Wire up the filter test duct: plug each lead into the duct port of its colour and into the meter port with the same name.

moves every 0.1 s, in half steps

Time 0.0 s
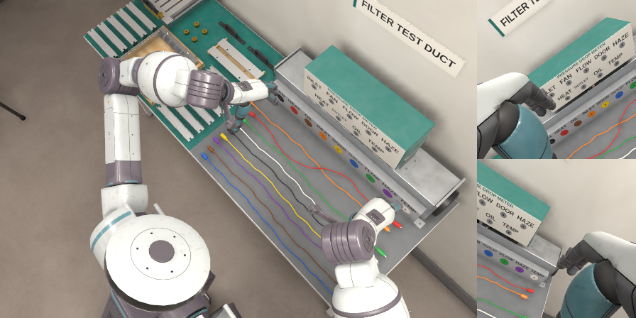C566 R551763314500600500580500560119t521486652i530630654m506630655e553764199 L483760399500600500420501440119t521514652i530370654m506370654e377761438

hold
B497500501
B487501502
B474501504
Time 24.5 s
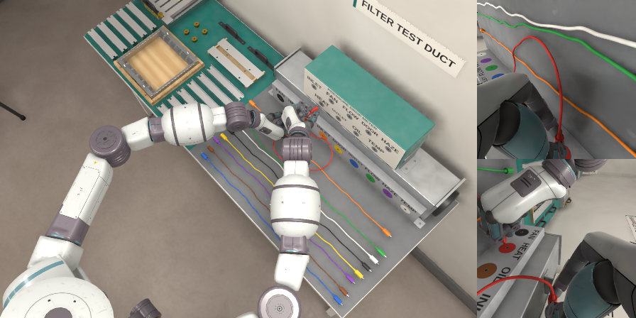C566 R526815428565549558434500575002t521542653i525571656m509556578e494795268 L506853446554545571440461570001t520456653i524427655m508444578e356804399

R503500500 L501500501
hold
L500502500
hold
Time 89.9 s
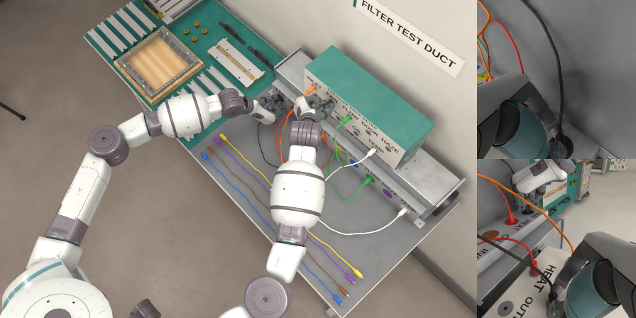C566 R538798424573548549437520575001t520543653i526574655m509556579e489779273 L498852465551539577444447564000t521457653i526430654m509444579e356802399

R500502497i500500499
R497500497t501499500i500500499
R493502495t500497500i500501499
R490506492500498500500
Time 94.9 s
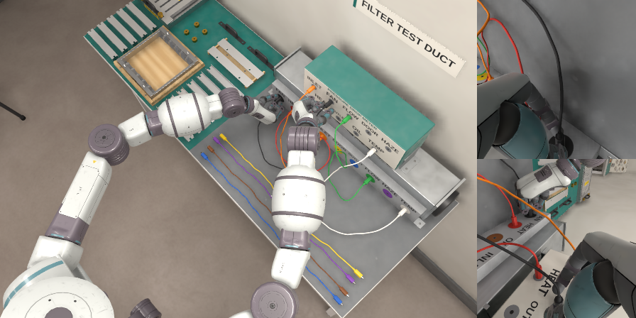C566 R536800422573548549436520574011t521536653i523581654m508555591e493779268 L498852465551539577444447564003t520459653i526427655m509444579e355802399

R481494488t500499500i500502500m500500502 L488490489500498500500t501505500i498494499m500501504
R473492479500502500500t500501500i500498501m500500501 L478482482499496499500t501505500i497493500m500500507
R462490467500504500500e519472456 L467472473500494497500t500503500i497496500m500500507
R450488456500504500500i500498500 L458468465500492497500m500500508
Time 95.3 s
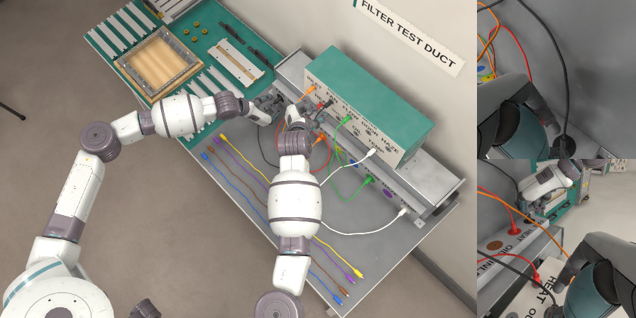C566 R529798417574547548438520576011t521536653i523581655m508554593e495776262 L492848461549538578442448562011t521464653i523420654m509445586e349799401

R439488442501508501500 L449464452499486493500t500499500
R436492429503512500500i500499500 L445466445498478489500m500501505
R445500415503518500500 L449476446498470486500m500500503
R457510407504524502500e527484425 L458486454498468486500e459506505
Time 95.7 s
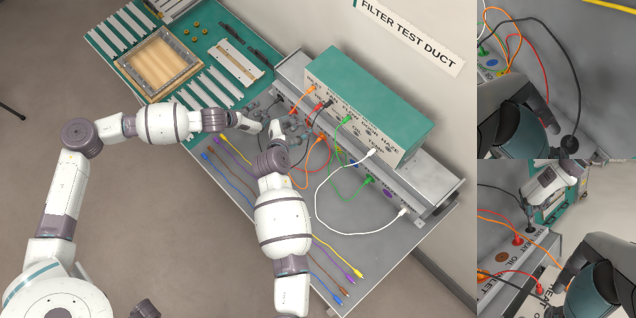C566 R518797403578546543444519581010t521537653i523580655m508554593e501771248 L482842452540536584430453553010t521463653i523420654m509446592e335795403

R484526404504530502500e525496432 L468496462498466486500e473516503
R508536404506536500500e526510439 L475500466498466486500e483524502
R525540408506538500500e518522449 L478502469498464483500e497530500
R534544413506540500500e518524457 L479504471498464483500
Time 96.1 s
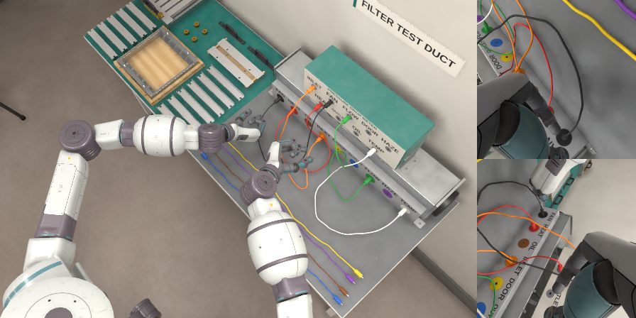C566 R519804380586545524467513594010t521536653i523579655m508554593e506772234 L474842444520534592413464532010t521463653i523420654m509445592e331799403

R538546414506540500500e516526461 L477504472499466484500
R541548414507540499500e513528464 L477504472499466484500e503518500
R541548414507540499500e513528467 L477504472499464484500e514520498
R541544414507540499500e510526469 L479500471499464484500
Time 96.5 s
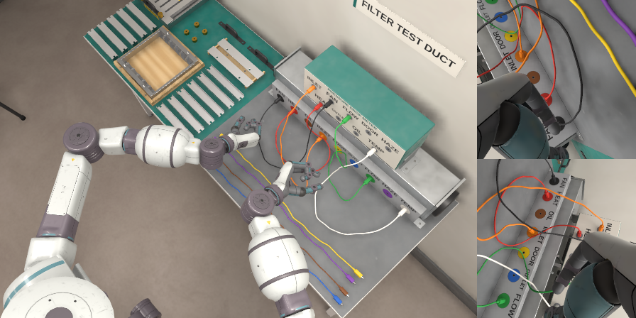C566 R527813362590544502494507600010t521536653i523579655m508554593e509778226 L469842438501534594404475510010t521463653i523420654m509445592e332804403

R540546413506542500500e508524474 L478504469499466484500
R543546413506542500500e507524478 L479504471499466484500
R541548414504540499500e507526478 L479504473498464486500
R543548413504540499500e507528475 L479506473499464487500
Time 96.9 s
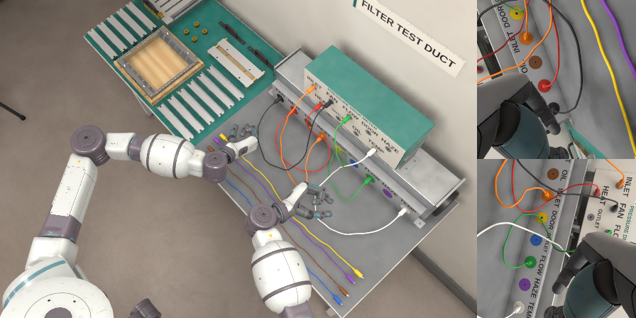C566 R535823343587544479522502598010t521536653i523579655m508554593e511783219 L463843432482536591402486486010t521463653i523420654m509445592e337808402

R543546413507540499500e505526476 L479504473501464486500
R543544413507540499500e506526473 L479502473499464484500
R543546416506540500500e504526480 L477504475498466486500
R544550417506542500500e504530483 L477510478499466487500
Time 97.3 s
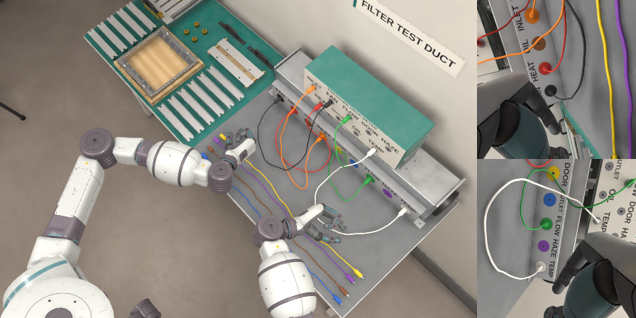C566 R542831326580546461545497590010t521536653i523579655m508554593e512788213 L458844427466540585406495465010t521463653i523420654m509445592e343812401

R544556423504542499500e504536486 L478512485499466487500
R539566430504540499500e502538496 L479518489498466486500
R534570445504534499500e501538499 L482520498498468489500
R528568459504530499500e499536511 L484522506499472490500
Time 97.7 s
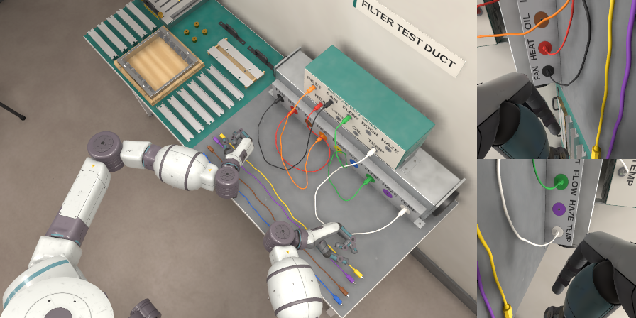C566 R550845310566548442569493572010t521536653i523579655m508554593e513796211 L452848424450546574419505442010t521463653i523420654m509445592e348815399

R520562474503522500500 L488526511499480493500
R513546488503516500500 L492520512500486494500
R506526495500508500500 L493514507500492497500
R501510499 L497504503
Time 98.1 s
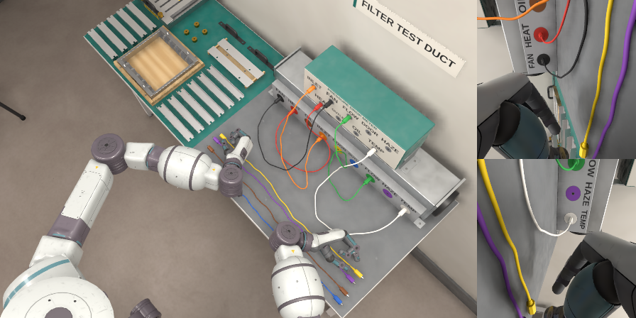C566 R552853307560549437575492565010t521536653i523579655m508554593e512802213 L450851426446548569424508435010t521463653i523420654m509445592e350819398

hold
hold
hold
hold
R499498499
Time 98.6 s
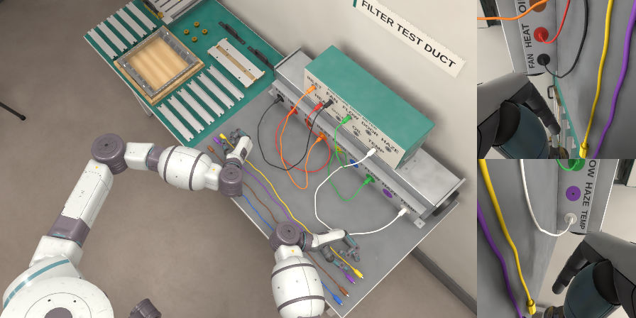C566 R552853307560549437575492565010t521536653i523579655m508554593e512802213 L450851426445548569424508435010t521463653i523420654m509445592e350819398

R497496497
R497496497
hold
hold
hold
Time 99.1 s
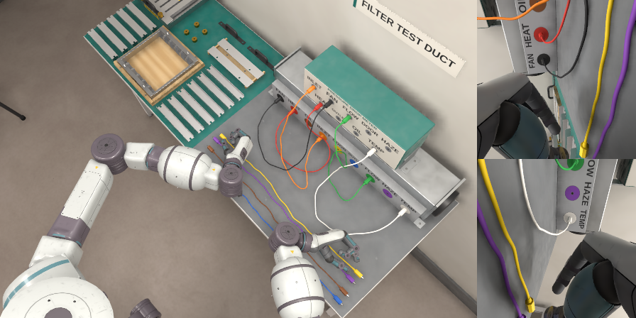C566 R552853307560549437575492565010t521536653i523579655m508554593e512801213 L450851426446548569424508435010t521463653i523420654m509445592e350819398

Re500512497
Re499536496
Re498552491
Re496554493
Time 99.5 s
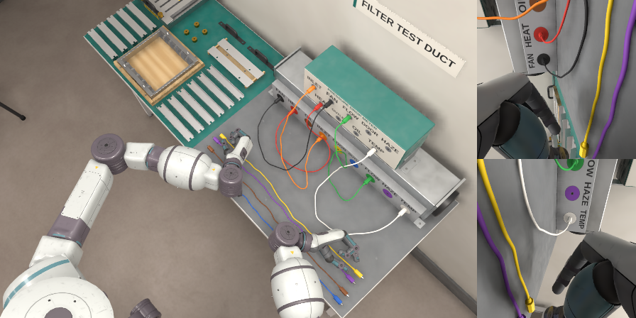C566 R552853307560549437575492565010t521536653i523579655m508554593e512807212 L450851426446548569424508435010t521463653i523420654m509445592e350819398

Re495552494
Re493552495
Re492554497
Re492552497
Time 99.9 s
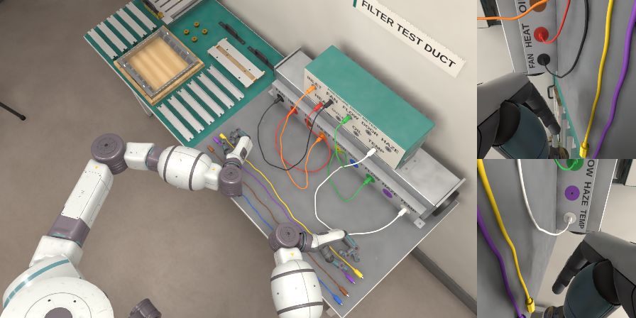C566 R552852307560549437575492565010t521536653i523579655m508554593e511818211 L450851426446548569424508435010t521463653i523420654m509445592e350819398

hold
hold
R500500500
hold
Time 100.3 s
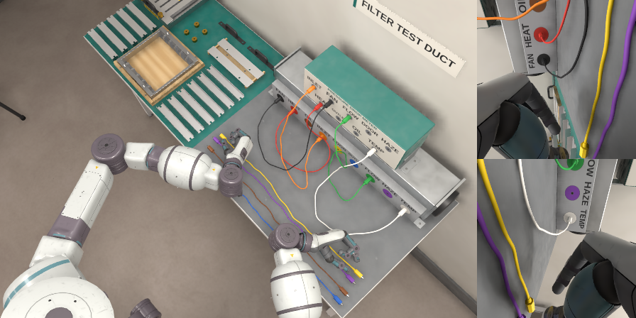C566 R552853307560549437575492565010t521536653i523579655m508554593e510822210 L450851426446548569424508435010t521463653i523420654m509445592e350819398

hold
R500500500
R499510501 L500512500500498500500
R498530504500496500500 L499532501499494499500
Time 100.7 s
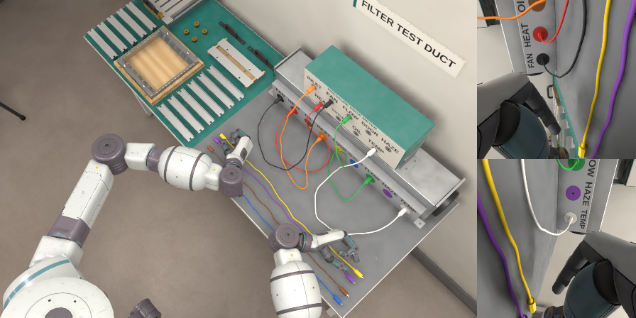C566 R552854307560549437575492565010t521536653i523579655m508554593e510822210 L450853426445548568425508434010t521463653i523420654m509445592e350819398

R501544501 L496544504499494499500
R506542495 L494542505500496500500
R508530490501498499500 L490530509
R511518488 L487520512
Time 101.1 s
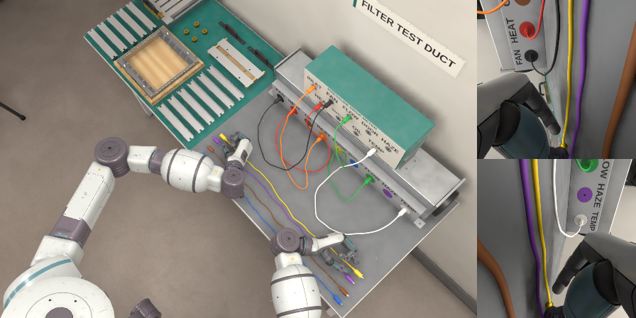C566 R553862306562549438574491567010t521537653i523579655m508554593e509826209 L449861427443548567427507432010t521463653i523420654m509445592e350824397

R515510484 L485510516
R515506481 L485506516e483494505
R516506482 L485504516
R514504485 L486504515i500500501
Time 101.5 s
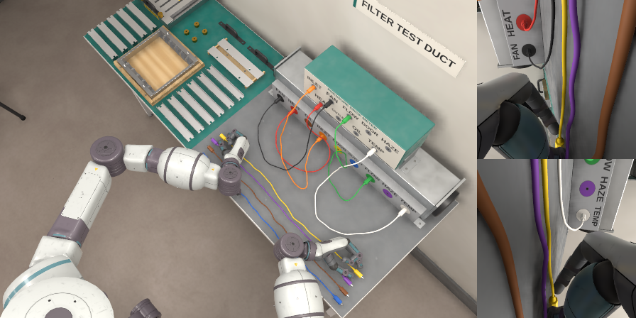C566 R556863303562549439573491567010t520537653i523579655m508554593e509826205 L446862431443548567427508432010t520463653i523420654m509445592e347823398

R509504489 L491504511
hold
Rt502500501 Lt502501501
L499502501t503501501
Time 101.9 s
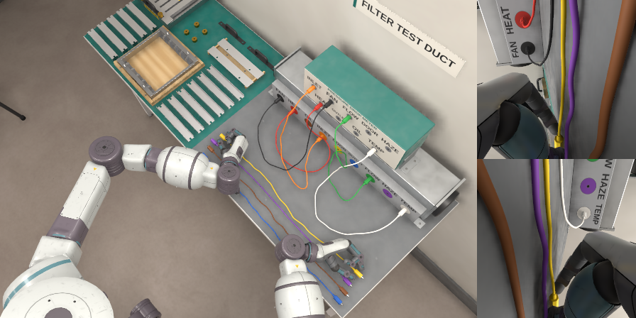C566 R557863302562549439574491567009t520537653i523579655m508554593e509827204 L445862432443548567427508432010t520463653i523420655m509445592e346823398

Rt503499501
Rt503499500
hold
Rt502503500i500497500 Lt502498500i500504500
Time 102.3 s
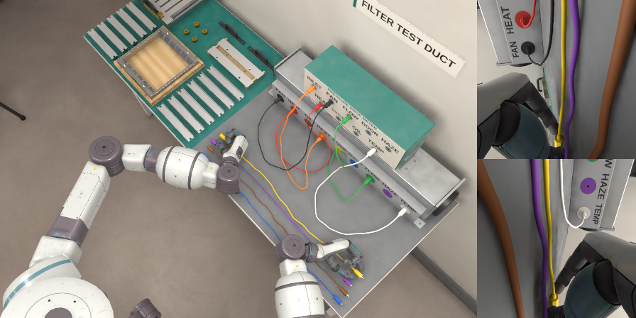C566 R557863302562549439574491567009t520537653i523579655m508554593e509826204 L445862432443548567427507432009t520462653i523420655m509445592e345823399

Rt502505500i501495500 Lt502495500i501506500
Ri501494500 Lt501495500i501507500
Rt502506500i501494500 Lt501495500i501507500
Rt501505500i500494500 Lt501495500i501507500
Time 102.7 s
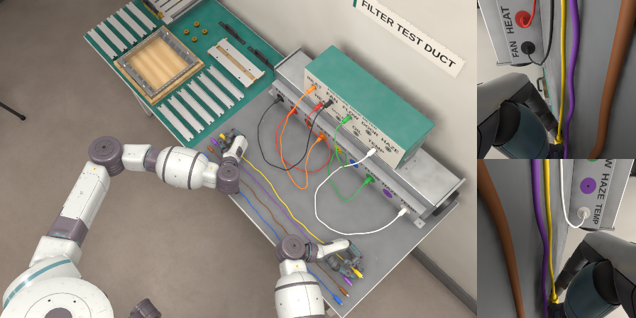C566 R557863302562549439574491567003t520541653i524574655m508554593e509826203 L445862432443548567427508432003t520459654i524426656m509445592e345823399

Rt501501500 Lt502497499i501504498
Rt502507498i501492498m500500499 Lt502490497i502512496m500500498
Rt503515495i503485494m500500496 Lt503482494i503519493m500501496
Rt504522492i504478491 Lt503479492i504522491
